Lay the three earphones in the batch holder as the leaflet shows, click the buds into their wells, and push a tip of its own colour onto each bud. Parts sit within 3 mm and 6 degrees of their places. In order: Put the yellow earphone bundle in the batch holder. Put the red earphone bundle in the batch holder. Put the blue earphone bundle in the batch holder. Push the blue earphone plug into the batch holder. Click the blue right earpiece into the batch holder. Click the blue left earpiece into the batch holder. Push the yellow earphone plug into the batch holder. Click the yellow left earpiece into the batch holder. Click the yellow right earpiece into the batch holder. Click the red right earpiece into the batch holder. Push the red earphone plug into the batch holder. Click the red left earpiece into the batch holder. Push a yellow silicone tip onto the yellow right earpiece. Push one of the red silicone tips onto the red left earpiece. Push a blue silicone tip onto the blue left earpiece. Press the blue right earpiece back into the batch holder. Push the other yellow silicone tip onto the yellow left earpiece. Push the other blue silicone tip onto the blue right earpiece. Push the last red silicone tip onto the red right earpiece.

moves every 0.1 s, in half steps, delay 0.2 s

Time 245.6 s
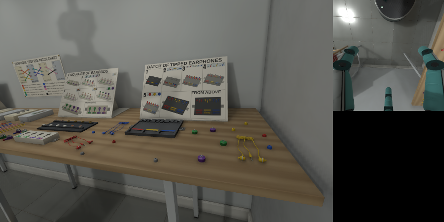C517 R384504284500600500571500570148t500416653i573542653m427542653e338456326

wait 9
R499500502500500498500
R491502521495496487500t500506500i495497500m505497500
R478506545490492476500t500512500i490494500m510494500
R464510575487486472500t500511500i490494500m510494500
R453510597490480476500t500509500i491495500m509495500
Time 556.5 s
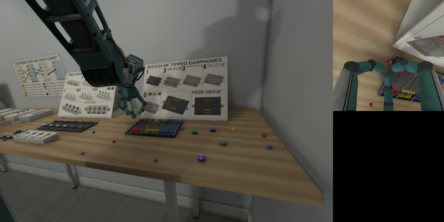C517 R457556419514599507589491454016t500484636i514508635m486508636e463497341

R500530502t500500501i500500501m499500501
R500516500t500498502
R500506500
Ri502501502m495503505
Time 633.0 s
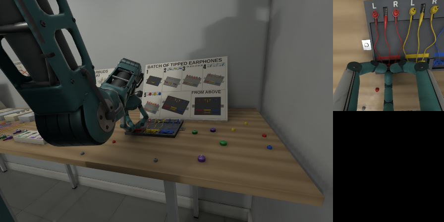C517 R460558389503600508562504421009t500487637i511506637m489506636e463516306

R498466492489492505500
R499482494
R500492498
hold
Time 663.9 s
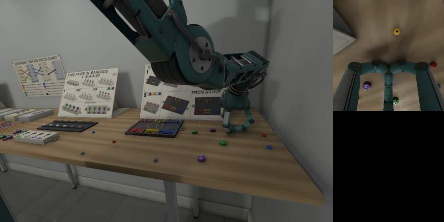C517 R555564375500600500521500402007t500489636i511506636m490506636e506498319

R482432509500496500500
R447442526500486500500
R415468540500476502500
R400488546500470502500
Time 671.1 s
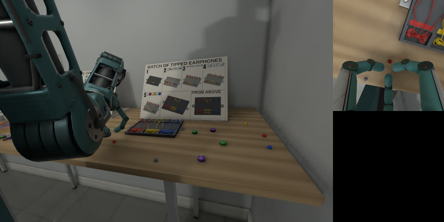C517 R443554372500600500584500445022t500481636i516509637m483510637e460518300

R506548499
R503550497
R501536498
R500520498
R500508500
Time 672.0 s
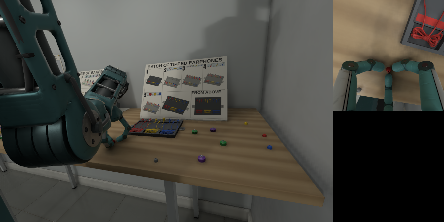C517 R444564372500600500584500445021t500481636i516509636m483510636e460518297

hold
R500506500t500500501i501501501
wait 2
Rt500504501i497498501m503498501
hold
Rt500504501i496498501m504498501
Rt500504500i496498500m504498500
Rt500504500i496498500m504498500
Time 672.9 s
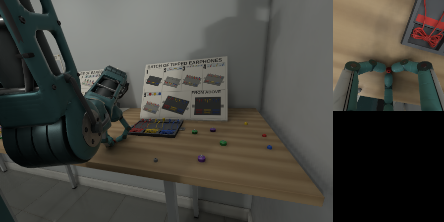C517 R444564372500600501584501445015t500485636i514508636m486508636e460518297

Rt500504500i496498500m504498500
Rt500504501i497498501m501499501
Rt500500499i499499499m501499499
Rt500501498i497498497m504498497
hold
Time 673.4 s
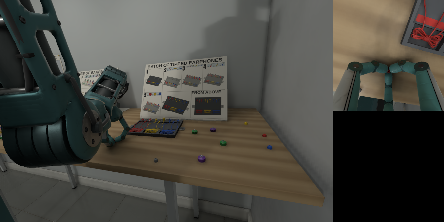C517 R444564372500600501584501445007t500489636i511506636m489506636e460518297

Rm503498498
hold
hold
R500470498
R503436505
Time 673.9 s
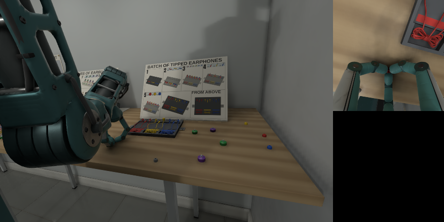C517 R444564372500600500584500445007t500489635i510506635m490506635e460518297

R515432535
R531452566500502500500
R544476590500504500500
R549492601500504498500
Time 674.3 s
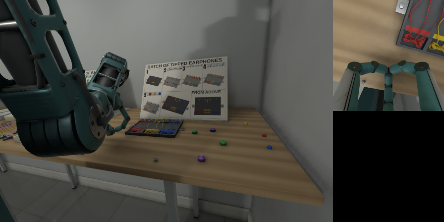C517 R447553379500600501583501445007t500489635i510506635m490506635e461516306

R550500605500504498500
R549500603500504500500
R544500592502504500500
R537500579502504500500
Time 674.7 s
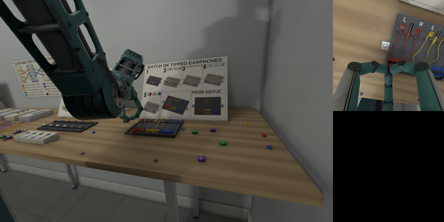C517 R456552397500600499582499443007t500489635i510506635m490506635e464511321

R528500561
R522500544
R512500522
R504500507
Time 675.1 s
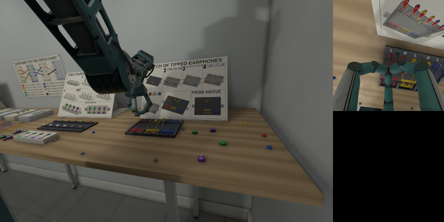C517 R464552412500600499581500441007t500489635i510506635m490506635e468501336

hold
hold
hold
hold
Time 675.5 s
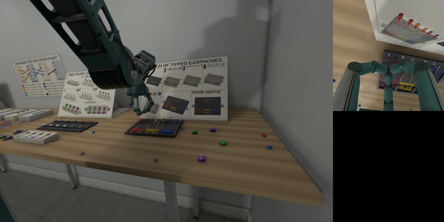C517 R465552414500600500581500441007t500489635i510506635m490506635e469499339

R502516508t500501500
R503528514
R502526510
R501516504t500501499
R500510500
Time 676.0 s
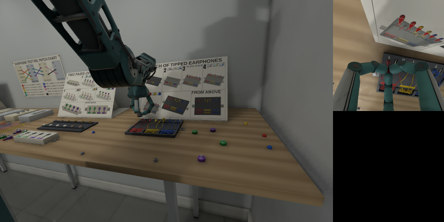C517 R465556416500600500581500441007t500488636i510506635m490506635e469498340

R500508500
R500506500
R500506500
R500506500
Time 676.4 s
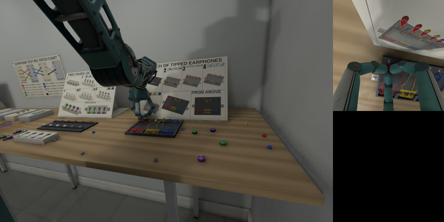C517 R465558416500600500581500441007t500488635i510506635m490506635e469498341

R500506500
R500504500i498498499
R500504500
hold
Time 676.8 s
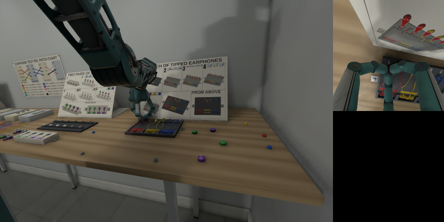C517 R465559416500600500581500441007t500488635i510506635m490506635e469498341

hold
R500502500i499499499m501499499
R500506500
R500508500m501499499
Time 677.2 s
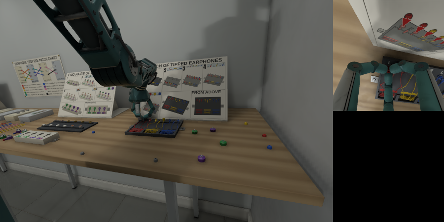C517 R465559416500600500581500441007t500488635i510506635m490506635e469498341

R500508500m502498499
hold
Ri498498499m503498499
hold
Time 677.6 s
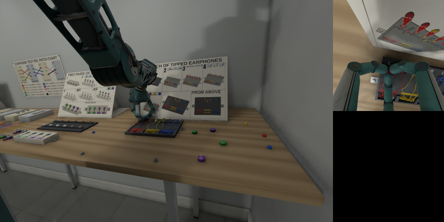C517 R465560416500600500581500441007t500489635i510506635m490506635e469497341

hold
R500502500
R500498500
R500494500
R500490500m503498498
R500488500m503498498
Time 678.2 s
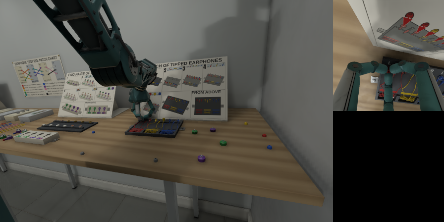C517 R465560416500600500581500441007t500488635i510506635m490506635e469498341

R500488500
R500492500t500502499i497498498
R500496500i498499499m502499499
hold
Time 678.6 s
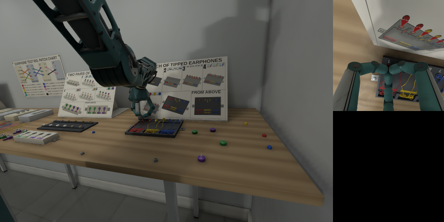C517 R465558416500600500581500441004t500489635i509505634m492505634e469498340

Rt500502502i498499502m502499502
Rt500503502
Rm502499502
R498498499t500496500i503502500m496502500
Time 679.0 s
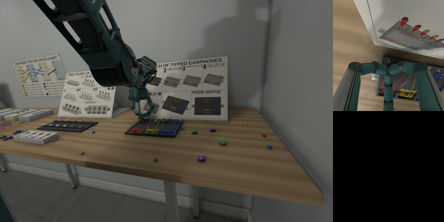C517 R465557416500600500581500441002t500491635i508505635m493504635e469498340

R480480493500496500500t500490500i508505500m491505500
R457466484500490500500t500490500i509505500m491505500
R425472474500480500500t500493500
R400490464500470500500
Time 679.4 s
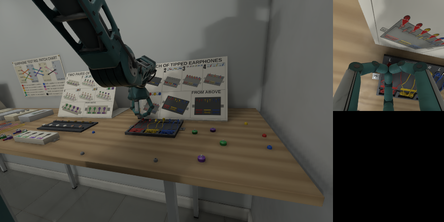C517 R464556416500600500581500442008t500487637i510506636m490506636e468498340

R387498461500462500500
R387500461498458500500
R389500462498456500500
R391500462498458500500
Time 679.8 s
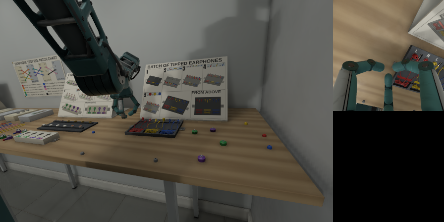C517 R445552409501600501591500459022t500481636i517510637m484509637e461502336

R400500464500466502500
R413500469500476502500
R438510477498486500500
R459516486498492500500
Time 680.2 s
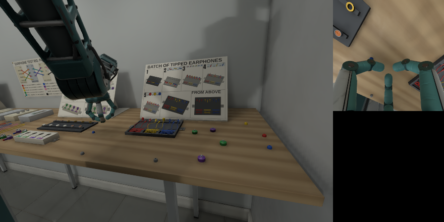C517 R422552402501600501599500487022t500481636i517510637m484509637e451502335

R482512492
hold
R500500500
hold
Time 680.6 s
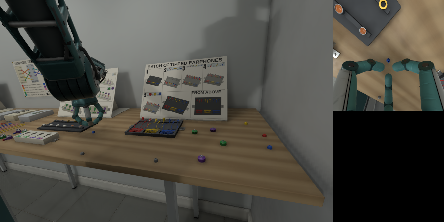C517 R412554398501600500600499494022t500481636i517510637m484509637e447502334

hold
R500526502
R499550502
R500552500
R498536500
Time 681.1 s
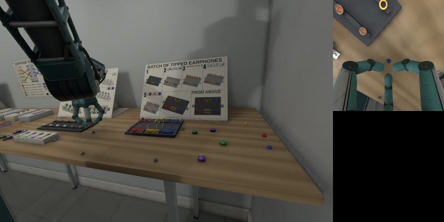C517 R412556398500600500600500494022t500481636i517510637m484509637e447502334

R500518500
R500506500
hold
hold
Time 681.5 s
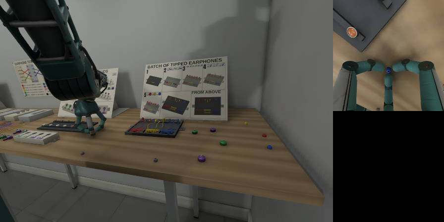C517 R412564398500600500600500494022t500481636i517510636m484509636e447502334

R500506500
Rm499501500
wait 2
R502506500m499501501
hold
Rt500499501
Rt500499502i501500502
Rt500502501i499499501m501499501
Rt500504501i496498501m503498501
Rt500504500m504498500
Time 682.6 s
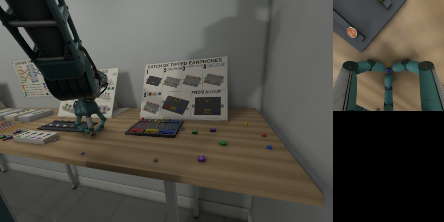C517 R412564399500600500600500494021t500481636i516509636m483510636e447502334

Rt500504500i496498500m504498500
Rt500504500i496498500m504498500
Ri496498501m504498501
Rt500503501i496498501m504498501
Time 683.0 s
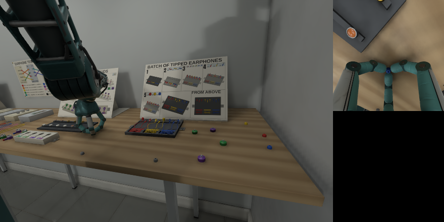C517 R412564399500600500600500494012t500486636i512507636m487507636e447502334

Rt500499500i499500500m501500500
Rt500501498i498499497m502499497
Rt500502498i497498497m503498497
hold
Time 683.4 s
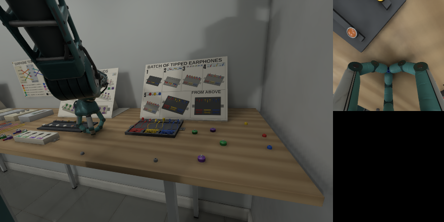C517 R412564399500600500600500494008t500488636i510506636m489506636e447502334

hold
R501470498
R508436498500502500500
R538432503500510500500
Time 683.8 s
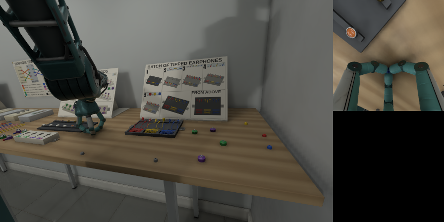C517 R412564398500600500600500494007t500488635i510506635m490506635e447502334

R575454503500520500500
R603476507500530500500
R616492507500536500500
R618500509498542499500i497498498
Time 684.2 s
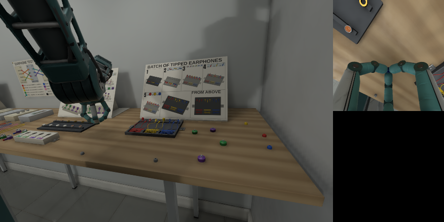C517 R422552399500600501599500485006t500488635i510506635m490506635e451504332

R616502507498544499500
R616500507500546500500
R617502507502548500500
R617502507500548498500
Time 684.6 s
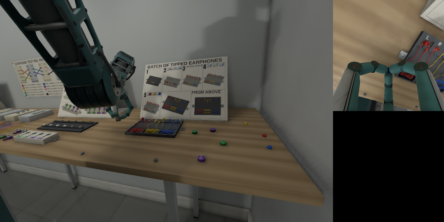C517 R447552401500600500590500456006t500488635i510506635m490506635e460507329

R616500509500546498500
R616500509500542498500
R614500508500538498500
R603500507502532500500
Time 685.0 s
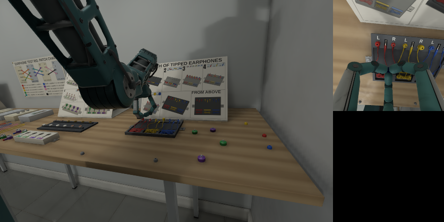C517 R474552402500600500567500426006t500488635i510506635m490506635e471507327

R590502504502526500500
R571500504500518498500
R550500504500510498500m503498498
R525500502
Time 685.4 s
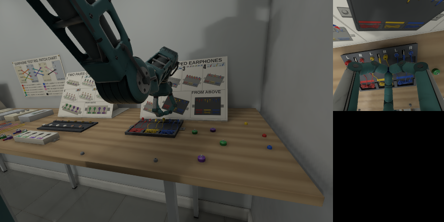C517 R493552403499600500551500414006t500488635i510506635m490506635e478505328

hold
hold
R500500500
hold
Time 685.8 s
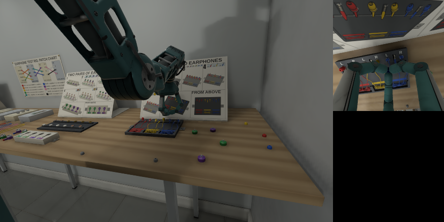C517 R497552404500600500550500413006t500488635i510506635m490506635e480504328

hold
R502514508
R503528514i497498498
R502528510m502498498
R501516504m502498498
R500510500m502498498
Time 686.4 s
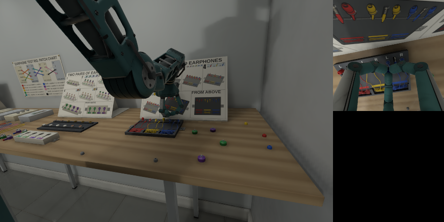C517 R497556405500600500550500413006t500488635i510506635m490506635e480503330

R500508498m502498498
R500508498m503498498
R500506500i497497498
R500506500i497497498m503497498
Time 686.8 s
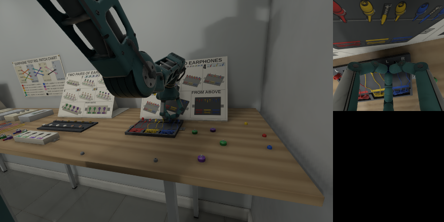C517 R497558406500600500550500413007t500488635i510506636m490506635e480504330

R500506500i497497498m503497498
Ri497497498m503497498
Ri497497498m503497498
Ri497497498m503497498
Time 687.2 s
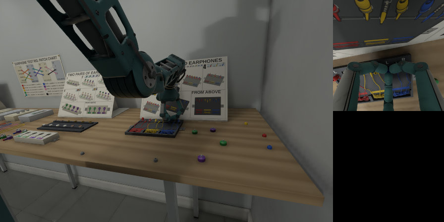C517 R497559406500600500550500413007t500488635i510506636m490506635e480504330

Ri497497498m503497498
hold
hold
R500506500
R500508500
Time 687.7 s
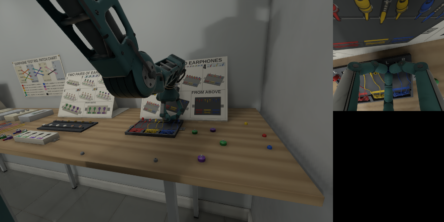C517 R497559406500600500550500413007t500488635i510506636m490506635e480504330

R500510500
R500512500
hold
hold
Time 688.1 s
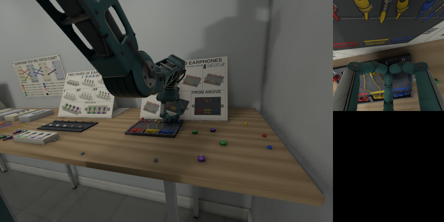C517 R497559406500600501550501413007t500488635i510506636m489506635e480503330

hold
R500502498
R500494498
R500490500i497497497m503497498
R500488500i497497497m503497498
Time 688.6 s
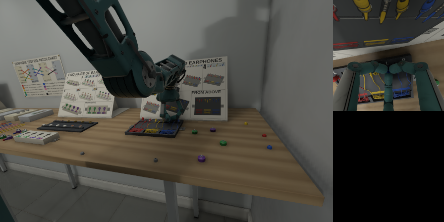C517 R497559406500600501550500413007t500488635i510506636m489506636e480504329

R500490500i497497497m503497498
Ri497497498m502497498
Ri497497497m502497497
Ri497497497m503497497
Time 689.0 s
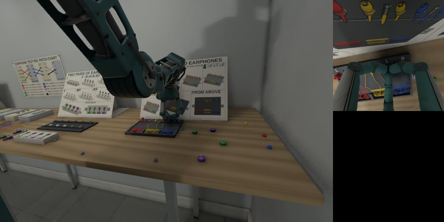C517 R497557406500600500550500413007t500488635i510506636m490506636e480504330

R500498498i498498498m502498498
R498486492t500501500i499499500m501499500
R496476485t500499500i501500500m499500500
R493480479t500498500i501501500m499501500
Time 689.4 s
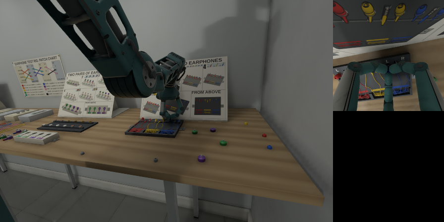C517 R497557405500600500550500413007t500488636i510505636m489506636e480504329

R492490477t500497500i502501500m498501500
Rt500495500i505503500m496502500
R499500496
R500500500t500497501m497502501
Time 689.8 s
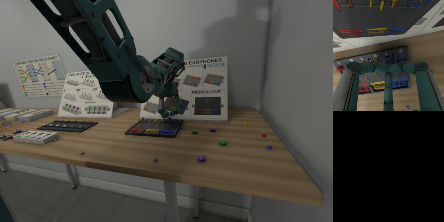C517 R496553402500600501550500413009t500486636i510506636m488507636e479506326

Ri502501501
hold
hold
hold
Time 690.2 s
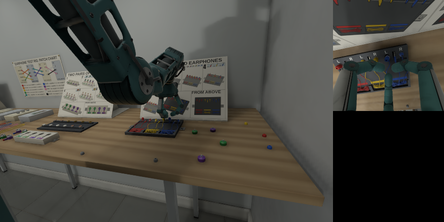C517 R496553401500600500550500413018t500482636i515508636m485509636e479506326

hold
hold
hold
hold
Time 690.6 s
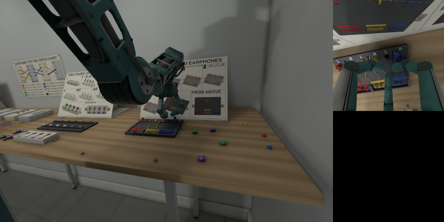C517 R496553401500600500550500413019t500482637i515509637m485509637e479506326

hold
hold
hold
hold
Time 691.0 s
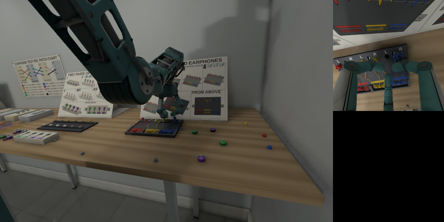C517 R496553401500600500550500413019t500482637i515509637m485509637e479506326

hold
Rt500499500i502501500m499501500
hold
hold
